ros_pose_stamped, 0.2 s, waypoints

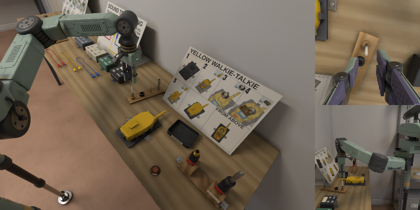R 687 -39 926, 0 0 -100, 0 100 0, 28. Base. Camera 298 -490 1407, 54 39 -75, 64 -76 6
pose: {position: {x: 0.6867, y: -0.0386, z: 0.9263}, orientation: {x: 0.001, y: 1.000, z: 0.001, w: 0.000}}
gripper: {position: 0.0282}
base: {forward: 0.0000, left: 0.0000, turn_left: 0.000}

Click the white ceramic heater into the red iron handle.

pose: {position: {x: 0.6887, y: -0.0401, z: 0.9148}, orientation: {x: 0.001, y: 1.000, z: 0.001, w: 0.000}}
